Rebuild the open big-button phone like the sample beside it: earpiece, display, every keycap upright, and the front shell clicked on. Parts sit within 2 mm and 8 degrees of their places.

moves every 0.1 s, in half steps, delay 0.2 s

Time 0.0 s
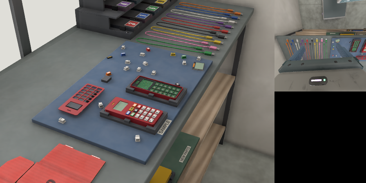C534 R588557512500600500461500408110e626487433

hold
R494500498500502500500
R484500499500504500460
R454504497500510500460
R417508493500514500460
R387516490500516500460
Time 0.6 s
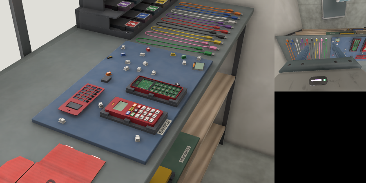C534 R586557511500600500459500409070e625487433

R371524489500518500484
R367532488500518502500
R365536486500518502500
R367542484500518502500
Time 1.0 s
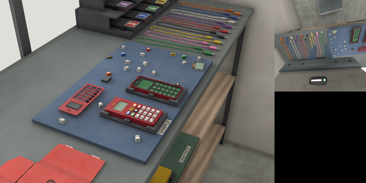C534 R562561510501600500448500415025e619489441

R369548483500518500500
R373554481500518502500
R377558481500518502500
R381564481500518502500
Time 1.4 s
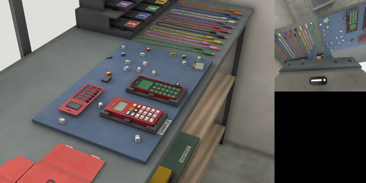C534 R535570506501600500438500422025e606496452

R381570483500518500500
R385576481500518502500
R391582480500518502500
R397590482500518502500e417582517
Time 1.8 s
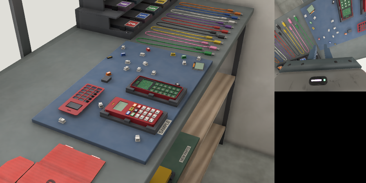C534 R510583503501600500428500431025e588508459

R401596484500518502500e417590513
R413602485500518502500e424590508
R425604484500518500500
R445596489500516500500
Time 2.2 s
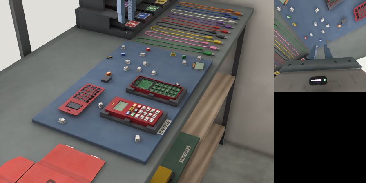C534 R489602499500600500420500440025e570525462

R464582494500516502500
R482554497500512502500
R492530498500508500500
R496512500
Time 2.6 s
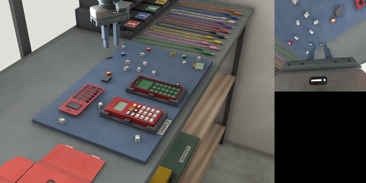C534 R479621496500600499413500450025e558541462

hold
R502500502
hold
hold
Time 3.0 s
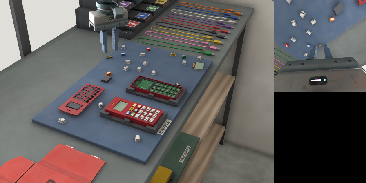C534 R478624496501600499412500452025e556544462

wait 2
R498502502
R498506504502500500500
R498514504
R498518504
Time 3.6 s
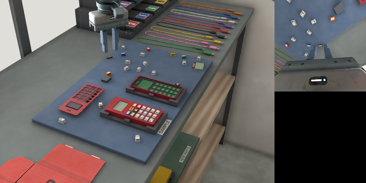C534 R478624497501600500412500452025e556544462

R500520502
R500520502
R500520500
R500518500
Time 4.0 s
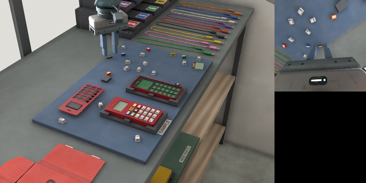C534 R478628497501600500412501452025e555546463

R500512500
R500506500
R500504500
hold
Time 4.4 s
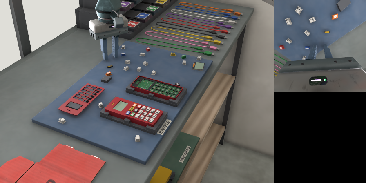C534 R478631497501600500412501452025e555548463

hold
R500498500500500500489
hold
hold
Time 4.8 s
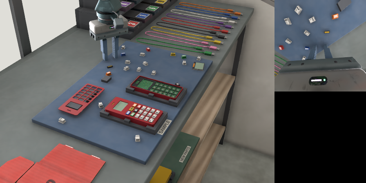C534 R478631497501600500412501452025e555548463

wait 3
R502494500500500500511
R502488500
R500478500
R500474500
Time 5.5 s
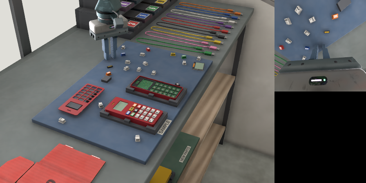C534 R478631497501600500412501452024e555548463

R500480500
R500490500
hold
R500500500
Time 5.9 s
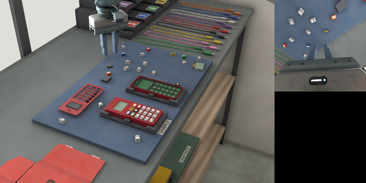C534 R478626497501600500412501452025e556546462

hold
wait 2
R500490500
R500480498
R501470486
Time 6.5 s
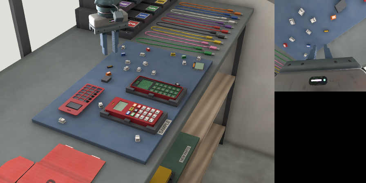C534 R478626497501600500412501452025e556546462

R502470468
R505486442500502500500
R506506426500504500500
R504522438500504500500
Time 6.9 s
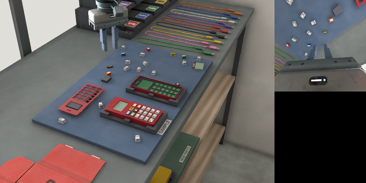C534 R478621494501600500412501452025e557542461

R502528464
R501524486
R502514496
hold
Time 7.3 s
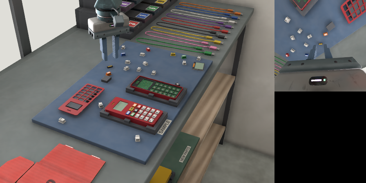C534 R479624483500600501411501454025e557535456

hold
hold
hold
hold
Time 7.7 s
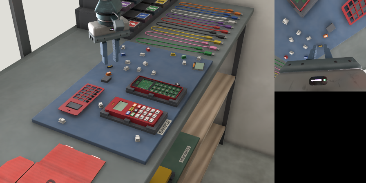C534 R479626482500600501411501454025e557536456

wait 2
R500510500
R500520500500502500500
R500524500
R500518500
R500512500
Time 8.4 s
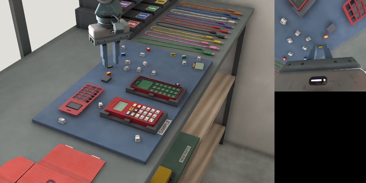C534 R479629482500600501411501455025e557537456

R500508500
R500506500
R500502500
hold
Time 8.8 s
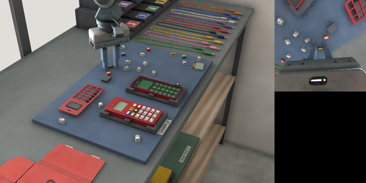C534 R479631482500600501411501455025e556538456

R500498500500500500489
hold
R500500500
R500500500500500500494
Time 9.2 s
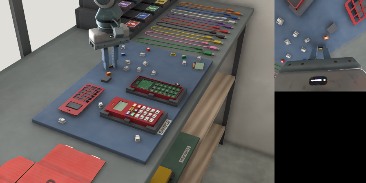C534 R479631482500600501411501455017e556538456

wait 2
R500490500
R502480498500498500500
R508468492500490500500
R517462479500480500500
R536458456500470500500e538440494
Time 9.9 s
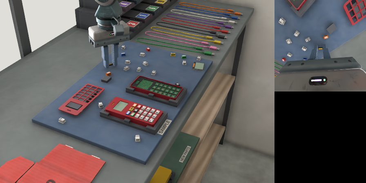C534 R479629482500600501411501454017e556537456

R554460433500460500500
R565474418500456500500
R567490416500454498500
R562506422500454498500
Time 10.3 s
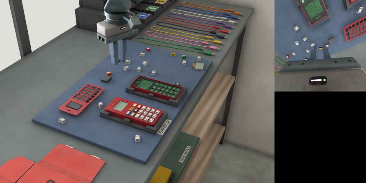C534 R487621472500600501425500434017e563526454

R552512435498458498500
R536520456498468498500
R519524475500480500500
R508520492500490500500
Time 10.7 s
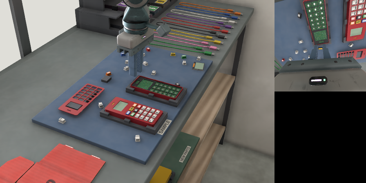C534 R499622457500600500448500415017e571514449

R502512498
hold
hold
hold
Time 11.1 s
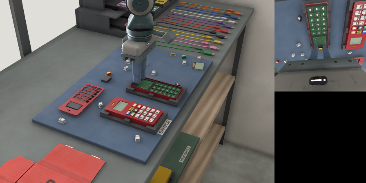C534 R500625455501600500454500411017e571514449

hold
R500500500
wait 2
R500502500
R500506500
R500508500
R500506500
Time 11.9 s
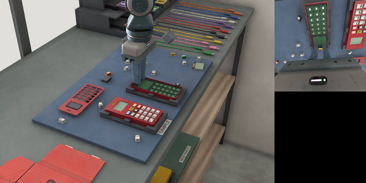C534 R500626455501600500454500411017e571515449

hold
R500502500500500500510
R500502500500500500507
hold
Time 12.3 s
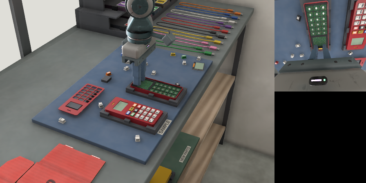C534 R500627455501600500454500411017e571515450

hold
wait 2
R500490500
R502480502500504500516
R512468507500516500500
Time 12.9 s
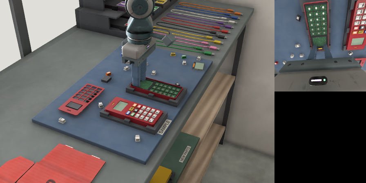C534 R500627455501600500454500411024e570515450

R529464516500532500500
R560474537500554500500
R587488553500570500500
R606498566500578500500
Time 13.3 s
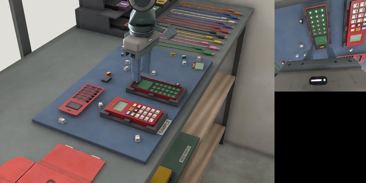C534 R503621456500600500444500417040e574511448

R610498568500580500500
R612500568500580500500
R610502568500578498500e552472505
R600508560498576498500
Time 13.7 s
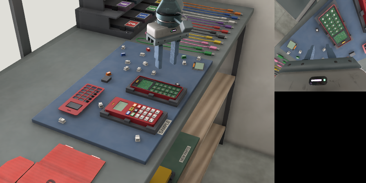C534 R523620468500600500410500457040e586503447

R585514553500574500500
R558524535500556500500
R531528518500536500500
R510524507500516498500
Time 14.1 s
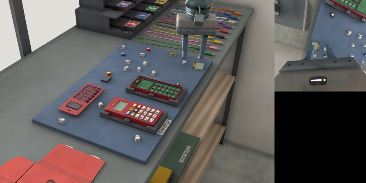C534 R543621481500600500401500510040e594498448

R502512502
R500504500
hold
hold
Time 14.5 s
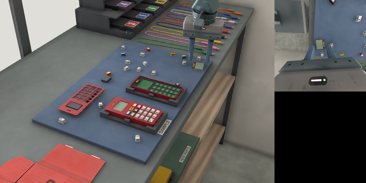C534 R547626483501600500404501527040e593500449

hold
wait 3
R500510500
R500520498
R500522498
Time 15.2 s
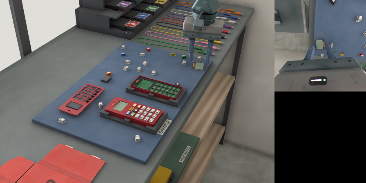C534 R548626483501600500404501526040e593500449

R500516500
R500512500
R500510500
R500504500
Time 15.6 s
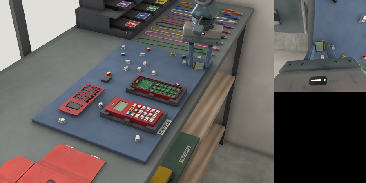C534 R548630483501600500404501526040e591501451

hold
R500498500500500502490
R500500500
hold
